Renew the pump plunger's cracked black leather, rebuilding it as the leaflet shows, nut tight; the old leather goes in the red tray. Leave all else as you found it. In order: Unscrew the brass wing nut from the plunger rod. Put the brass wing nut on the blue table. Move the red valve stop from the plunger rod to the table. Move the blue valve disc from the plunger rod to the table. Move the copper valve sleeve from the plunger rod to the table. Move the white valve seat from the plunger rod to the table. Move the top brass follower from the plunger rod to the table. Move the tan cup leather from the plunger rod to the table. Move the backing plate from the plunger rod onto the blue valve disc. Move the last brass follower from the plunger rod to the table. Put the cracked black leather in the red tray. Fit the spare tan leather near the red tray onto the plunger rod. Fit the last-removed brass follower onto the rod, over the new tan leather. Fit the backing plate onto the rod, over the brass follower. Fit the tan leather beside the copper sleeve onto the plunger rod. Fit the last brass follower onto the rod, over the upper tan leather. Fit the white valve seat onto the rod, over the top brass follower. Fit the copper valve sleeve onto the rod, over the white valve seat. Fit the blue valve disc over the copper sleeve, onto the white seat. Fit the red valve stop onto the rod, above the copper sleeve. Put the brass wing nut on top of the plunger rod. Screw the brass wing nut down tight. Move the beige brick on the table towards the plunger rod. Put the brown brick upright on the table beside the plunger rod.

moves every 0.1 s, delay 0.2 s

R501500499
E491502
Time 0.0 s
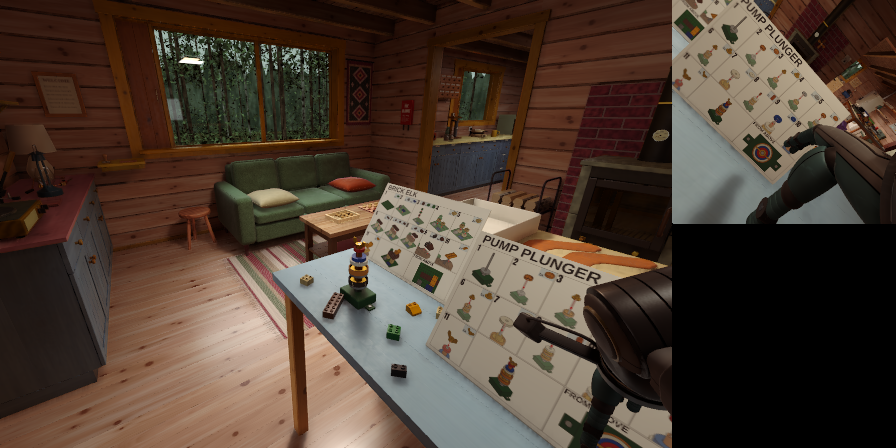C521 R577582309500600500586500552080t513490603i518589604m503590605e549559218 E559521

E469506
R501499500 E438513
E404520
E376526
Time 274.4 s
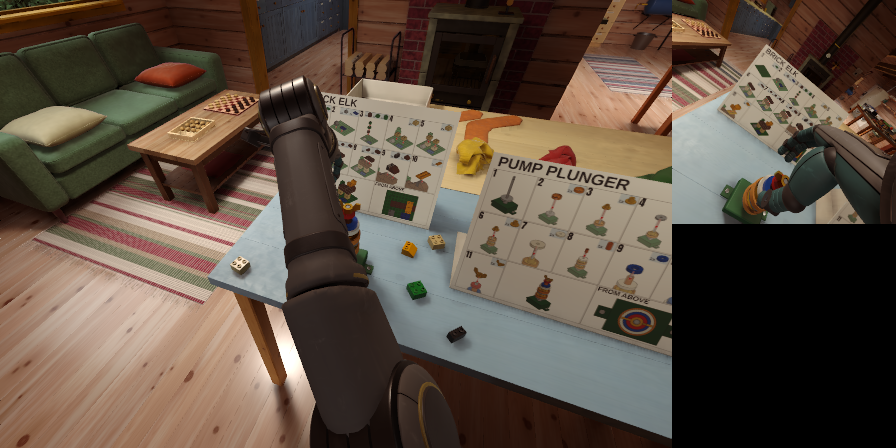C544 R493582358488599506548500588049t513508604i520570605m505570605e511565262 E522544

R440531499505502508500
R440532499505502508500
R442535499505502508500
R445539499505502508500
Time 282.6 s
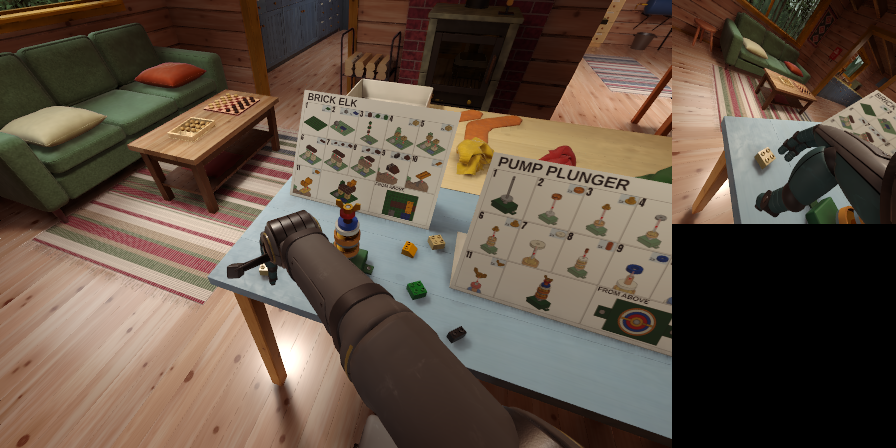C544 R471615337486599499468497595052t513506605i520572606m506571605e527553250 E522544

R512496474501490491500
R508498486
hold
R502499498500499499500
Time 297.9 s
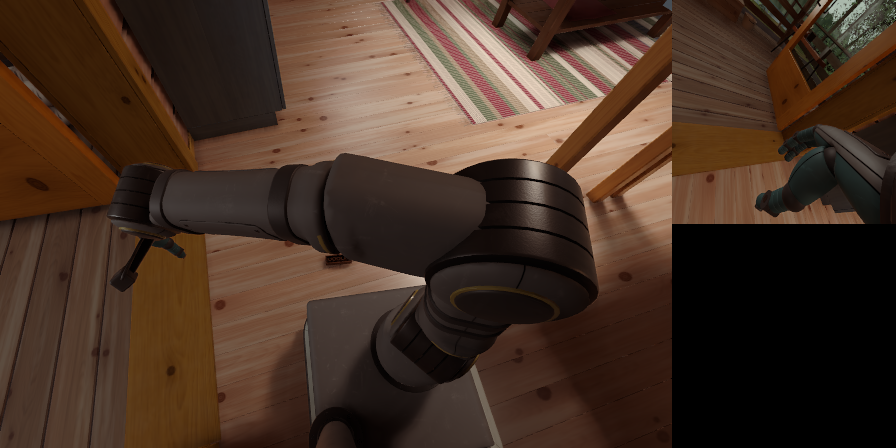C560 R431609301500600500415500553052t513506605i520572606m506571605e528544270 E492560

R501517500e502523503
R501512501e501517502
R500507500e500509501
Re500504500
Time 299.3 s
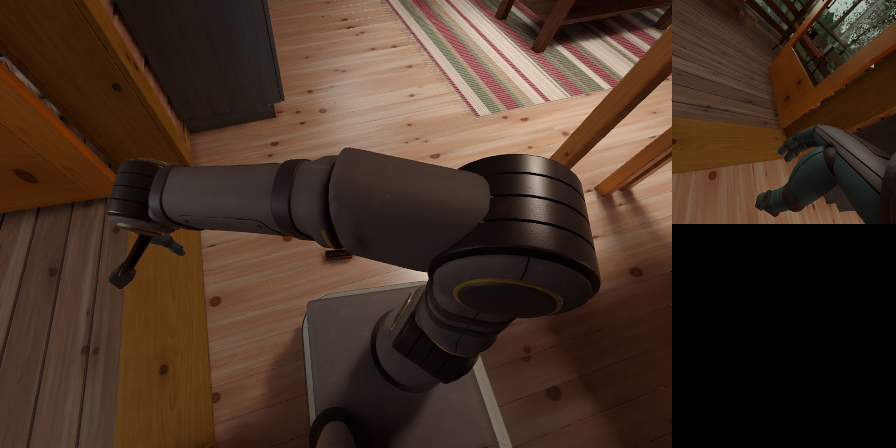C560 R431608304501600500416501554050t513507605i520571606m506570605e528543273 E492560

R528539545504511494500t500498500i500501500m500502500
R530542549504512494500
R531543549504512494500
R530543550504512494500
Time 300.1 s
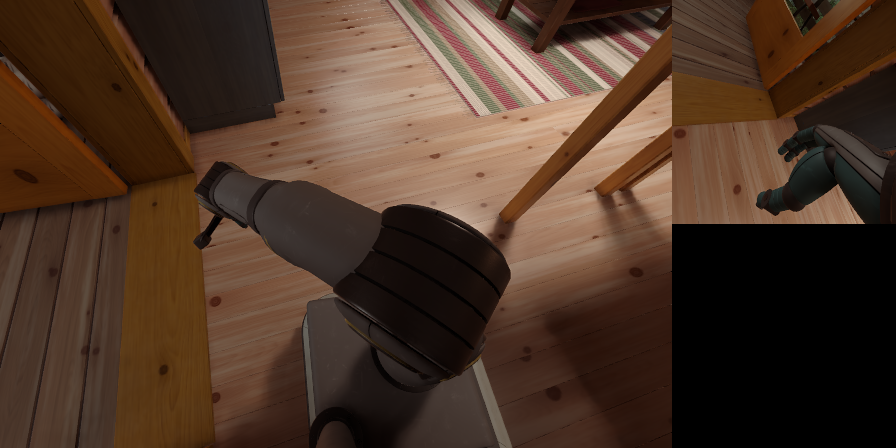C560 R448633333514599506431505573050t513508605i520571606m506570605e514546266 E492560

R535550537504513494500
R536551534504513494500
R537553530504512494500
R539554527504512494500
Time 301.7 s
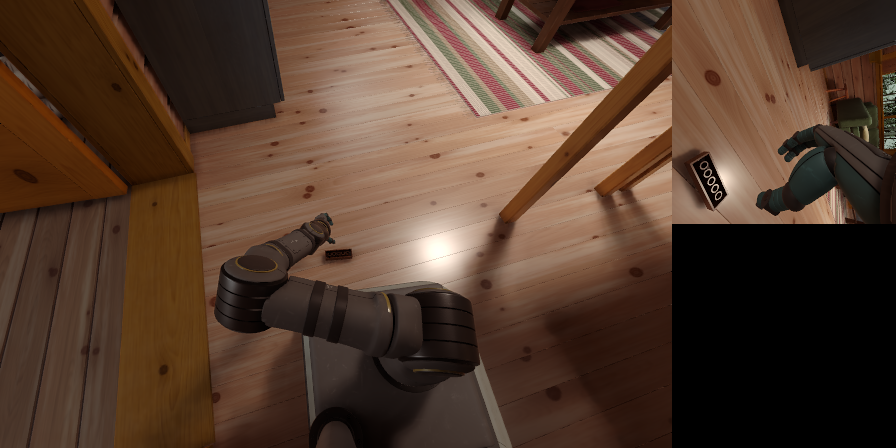C560 R497704359544589506481503598050t513508605i520571606m506570605e471599280 E492560

R504541500502507496500
R501531500502505497500
R500518500501503499500
hold
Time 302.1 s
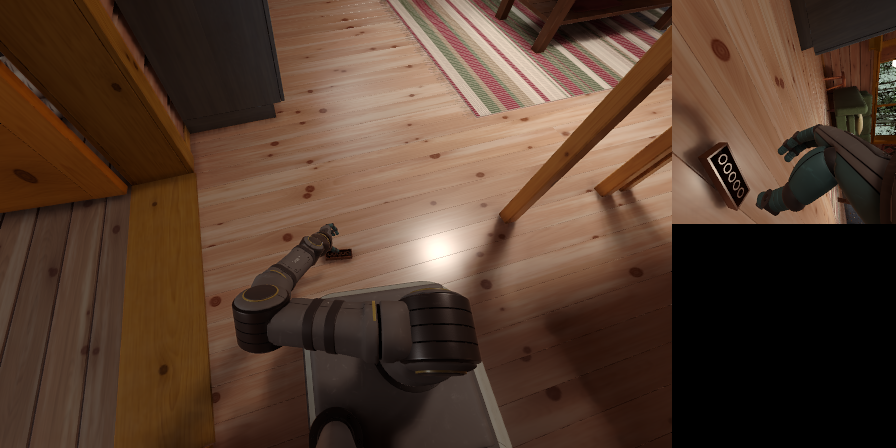C560 R500720359550587505491500600050t513508605i520571606m506570605e472624276 E492560

hold
hold
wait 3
R499500500
hold
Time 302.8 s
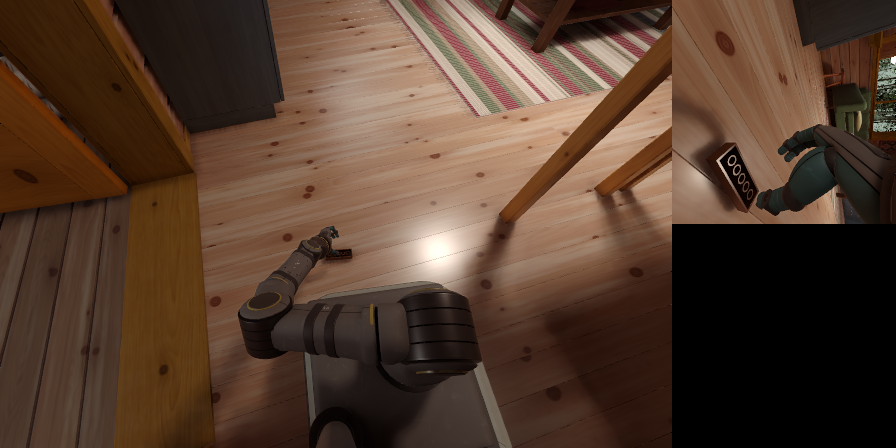C560 R500723359550587504492500600050t513508605i520571606m506570605e473626275 E492560

hold
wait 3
Re499494506
Re499492509
Re499491510
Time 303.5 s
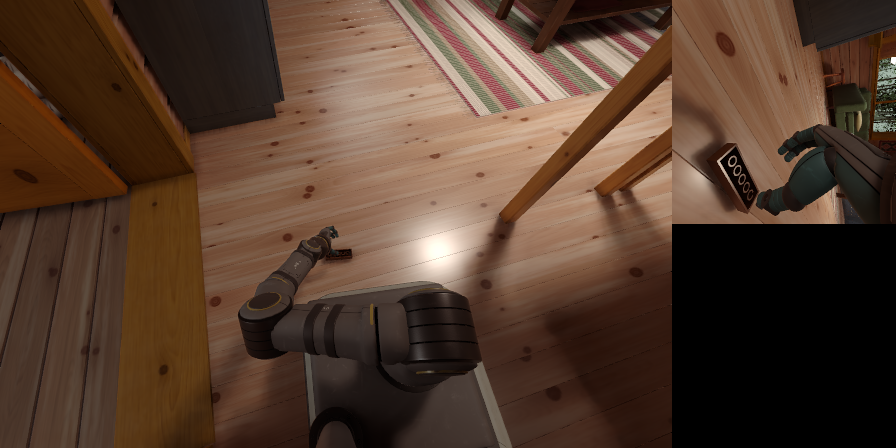C560 R499723359550587504492500600050t513508605i520571606m506570605e473627275 E492560

Re499491509
hold
Re499490509
hold
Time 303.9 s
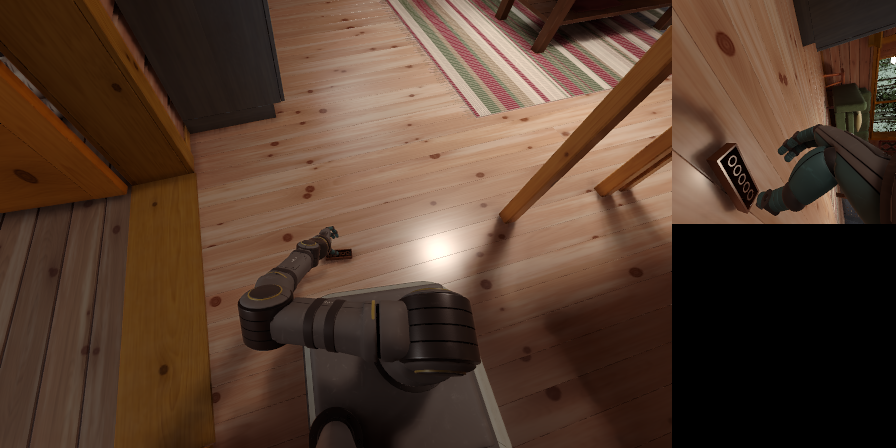C560 R499723359550587504492500600050t513508605i520571606m506570605e472624278 E492560

Re500490511
Re501490513
hold
R500500500e501489512
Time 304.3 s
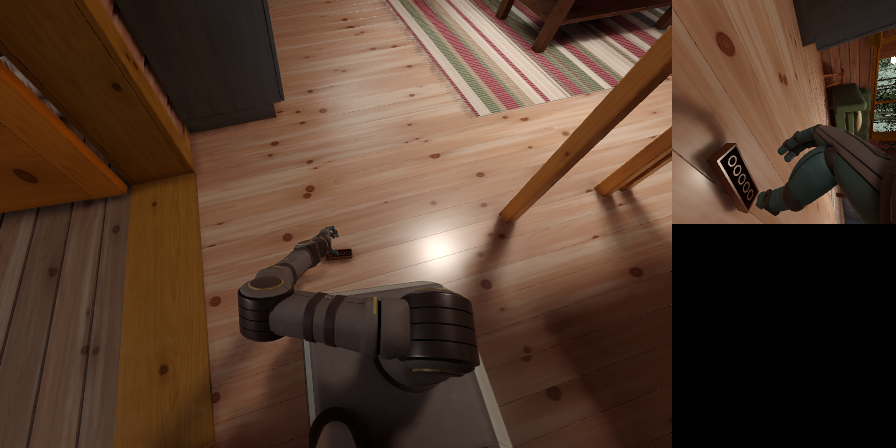C560 R499723359550587504492500600050t513508605i520571606m506570605e472621280 E492560

R501506497e501496508
R501513495500499500500
R501522493
R502527494
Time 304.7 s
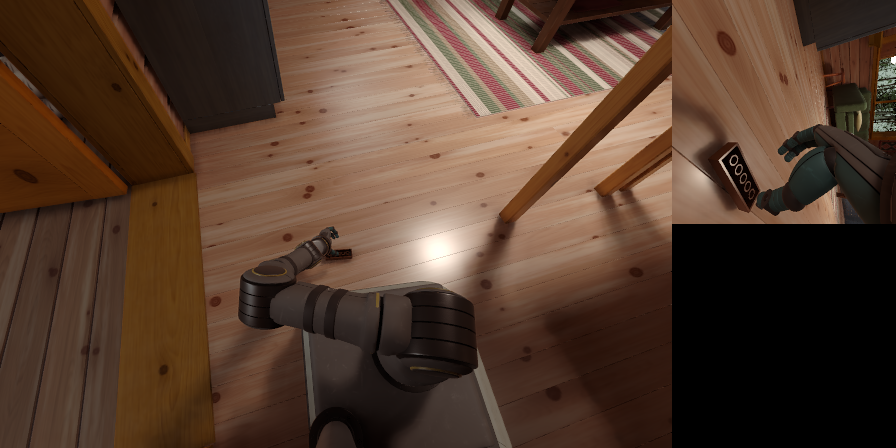C560 R499724358550587504492500600050t513508605i520571606m506570605e472619284 E492560

R503528495
R503526497
R502521499
R501516500
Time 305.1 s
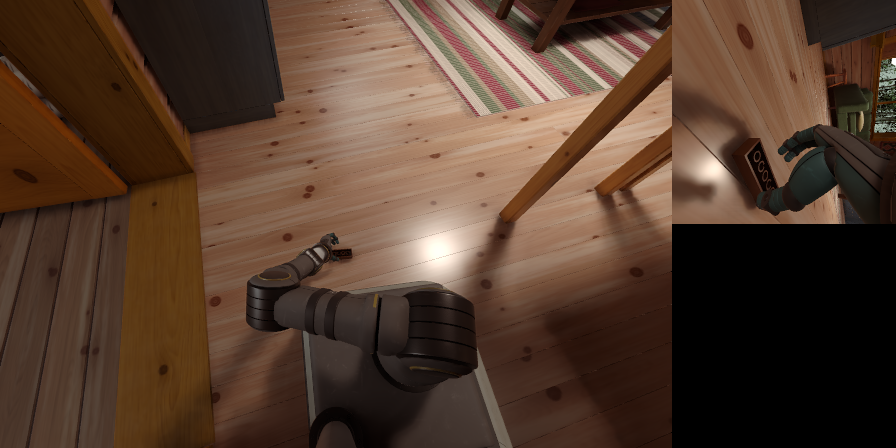C560 R500732357550586505491500600050t513508605i520571606m506570605e474625284 E492560

R500510500
hold
hold
hold
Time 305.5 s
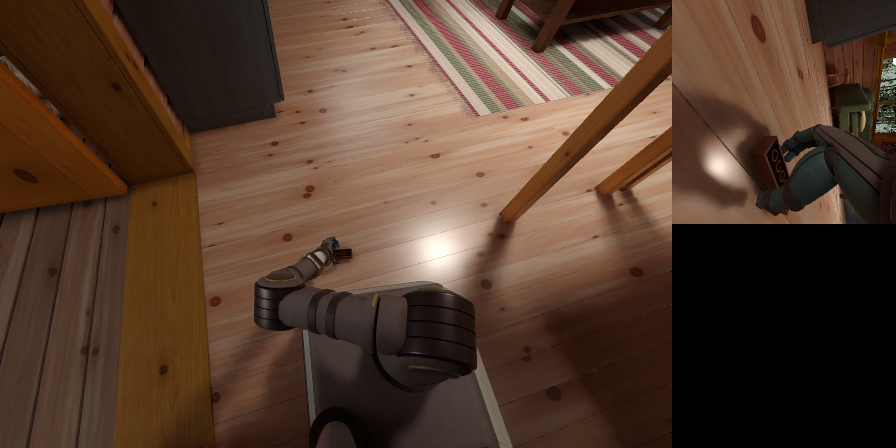C560 R500737356550586505491500600050t513508605i520571606m506570605e476630285 E492560

Rm500498500
Rt500503500i500496500m500495500
R500500500m500495500
Ri500496500m500495500
Rt500503500i500495500m500495500
Rt500503500i500495500m500494500
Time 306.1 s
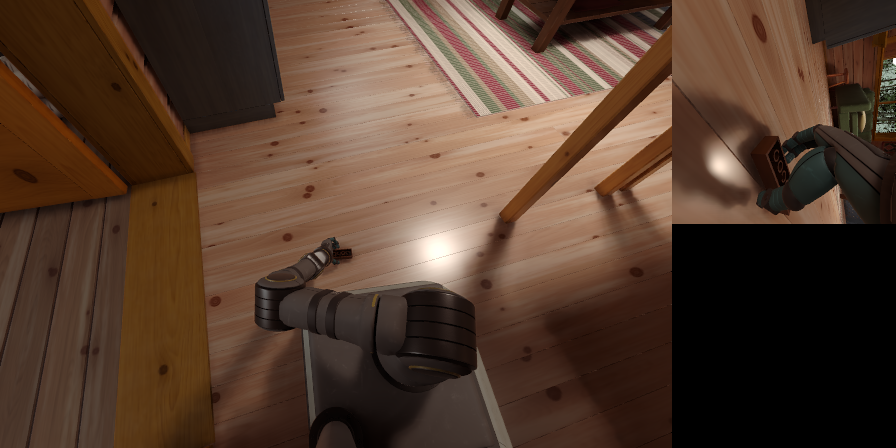C560 R500737356550587505491500600044t513510605i520568606m506566606e476630285 E492560

Rt500504500i500494500m500494500
Rt500504500i500494500m500494500
Rt500505500i500494500m500494500
Rt500505500i500493500m500494500
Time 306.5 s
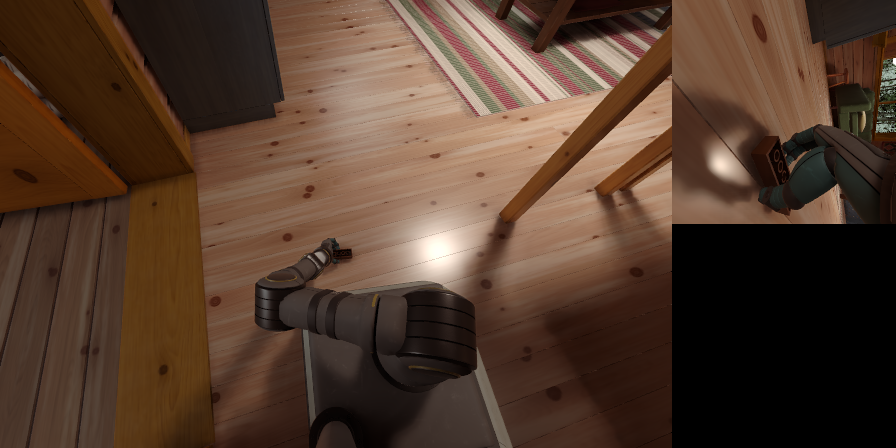C560 R500737356550587505491500600036t513513605i520563606m505560606e476630285 E492560

Rt500501500i500493500m500499500
Ri500495499
Rt500507499i500498499m500497499
Rt500513498i499497499m500494498
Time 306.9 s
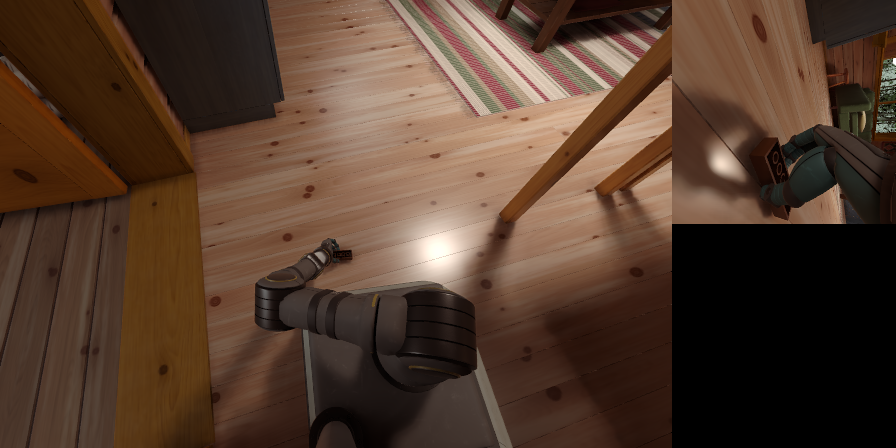C560 R500737356550587505491500600029t513515605i520556606m506556606e476630285 E492560

Rt501516497i499496499m500493498
R500494500i499494498
R500486500t501513497
R500472500m499493497
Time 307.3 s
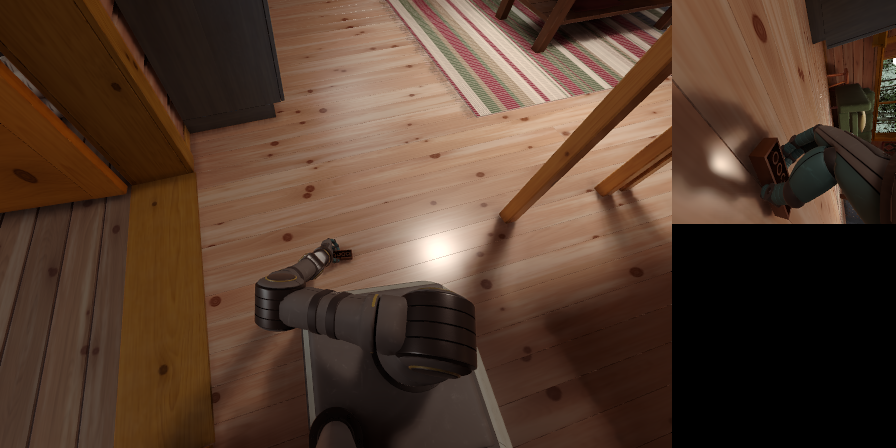C560 R500738356550587505491500600027t513516605i520556606m506556606e476630285 E492560

R500459500
R500449501499500503500
R501444503499499507500
R503442505498500512500
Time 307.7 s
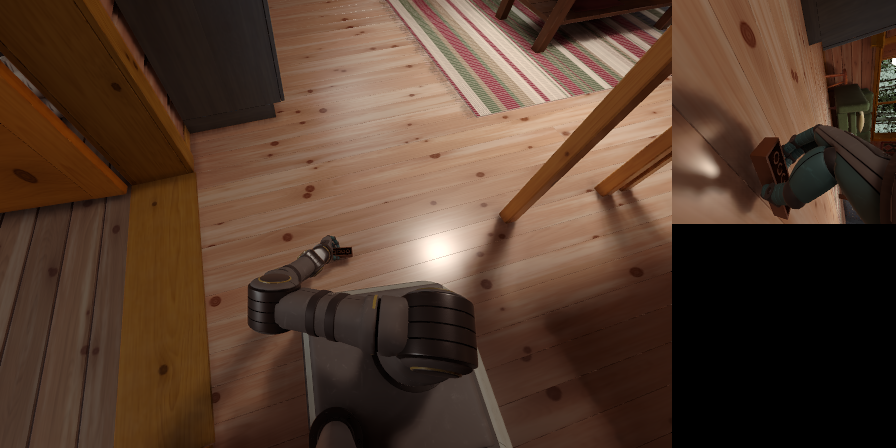C560 R500730356550587505491500600027t513516605i520556605m505555605e473625283 E492560

R505441507498500517500e494478472
R505440508497500521500
R505439509497500523500
R504439509497500524500
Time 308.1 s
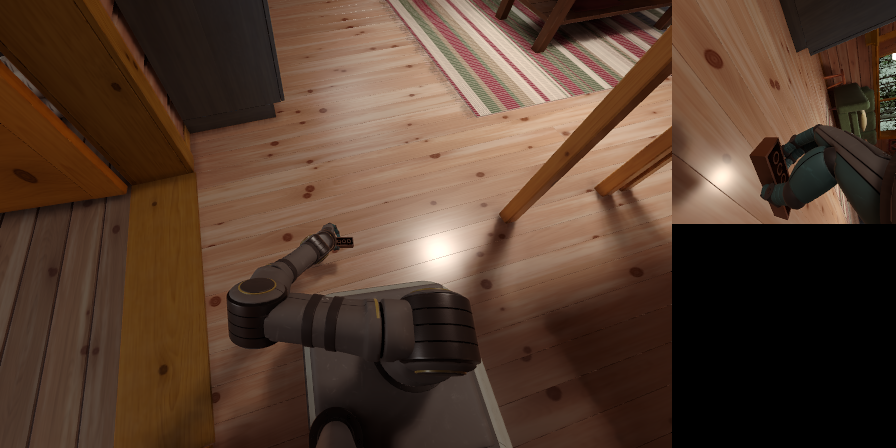C560 R501712358539592504490500600027t513516605i520556605m505555605e470613276 E492560

R504439509498499524500e501469508
R505440509498499523500e504466515
R505440509498499523500e506464518
R505441509497499523500e511459525
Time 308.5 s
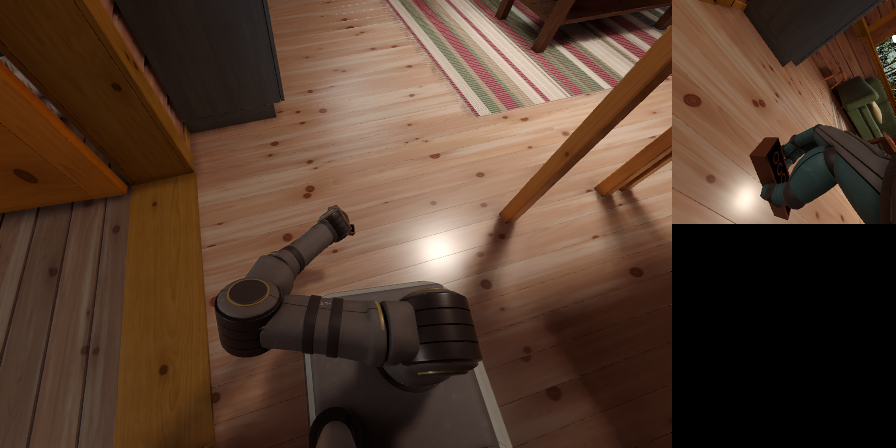C560 R501692361514599501490501599027t513516605i520556605m505555605e470605274 E492560

R505441509497500523500e514458525
R505442510497500523500e518458526
R506442509497500523500e520460524
R506442510497499524500e523461524
